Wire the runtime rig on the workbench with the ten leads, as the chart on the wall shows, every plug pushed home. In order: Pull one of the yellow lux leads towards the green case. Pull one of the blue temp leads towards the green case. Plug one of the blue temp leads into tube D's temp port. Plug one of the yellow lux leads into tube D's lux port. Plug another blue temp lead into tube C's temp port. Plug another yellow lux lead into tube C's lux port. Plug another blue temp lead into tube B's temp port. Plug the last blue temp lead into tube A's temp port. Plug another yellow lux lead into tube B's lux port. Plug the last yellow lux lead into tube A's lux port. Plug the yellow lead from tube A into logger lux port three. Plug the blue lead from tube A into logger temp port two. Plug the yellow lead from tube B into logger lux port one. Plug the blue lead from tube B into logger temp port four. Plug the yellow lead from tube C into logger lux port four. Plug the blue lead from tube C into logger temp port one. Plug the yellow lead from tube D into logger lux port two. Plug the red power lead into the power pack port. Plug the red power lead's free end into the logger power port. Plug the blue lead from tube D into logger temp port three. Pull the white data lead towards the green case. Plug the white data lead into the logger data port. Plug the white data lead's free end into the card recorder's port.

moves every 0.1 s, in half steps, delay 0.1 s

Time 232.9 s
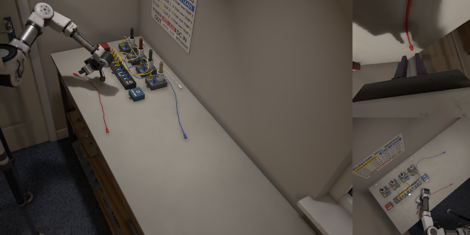C544 R394790627433564537452500412021e359701617

hold
R500500500
R496502503
R477514512500502502500
R459528522500504502500
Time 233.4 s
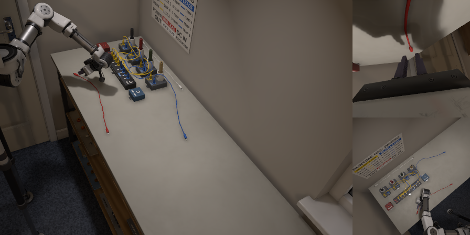C544 R394790628433564537452500412021e359701617

R457534523500504500500
R466530517
R481524511
R491518505
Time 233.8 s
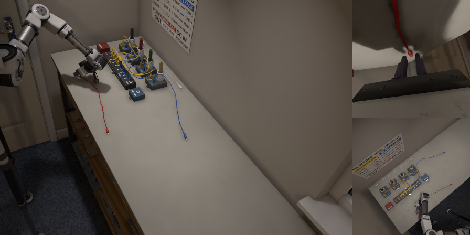C544 R385797632433564538450500413021e353704619

hold
R500502500
hold
hold
R500500500500500500479
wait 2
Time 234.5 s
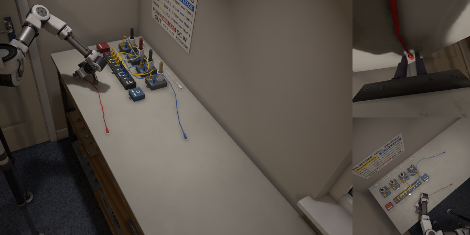C544 R385799632433564538450500413021e353705619

hold
hold
hold
hold
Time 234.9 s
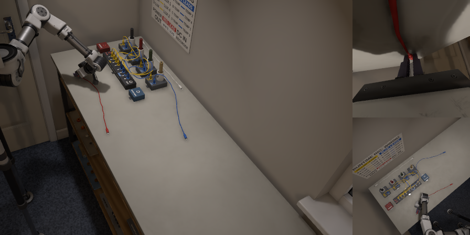C544 R385799632433564538450500413009e353705619

hold
hold
R500478502e497478494
R501452506500500498500
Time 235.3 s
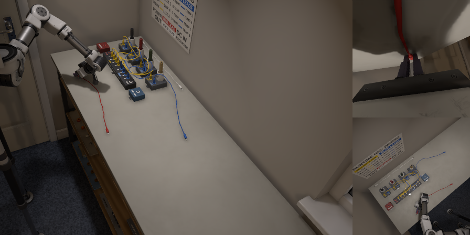C544 R385799632433564538450500413011e353705619

R502434516494492489500
R504430526489482481500
R505440536488476476500
R508452541490476473500e456478493
